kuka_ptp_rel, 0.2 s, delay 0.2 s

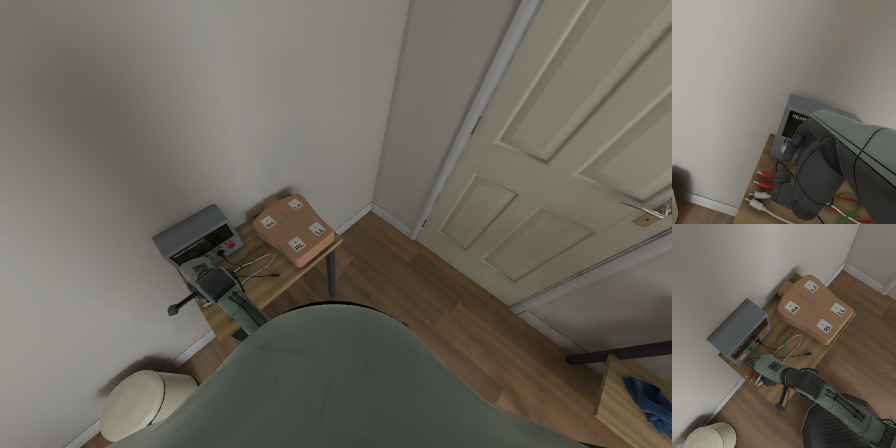R joints -50 3 115 5 -68 19, 395 456 135, -7 37 -93, 80 57 17, 4, tips 22 39 128, 24 73 130, 8 52 89, -14 48 80. Torso joints 667. Base. Camera 104 -2 858, 60 -2 -80, -3 -100 0

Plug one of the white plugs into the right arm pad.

PTP_REL {A1 -0.01, A2 0.02, A3 0.04, A4 -0.01, A5 -0.06, A6 0.01}
GRIP(3.9)
SET_torso({t1 -17.9})
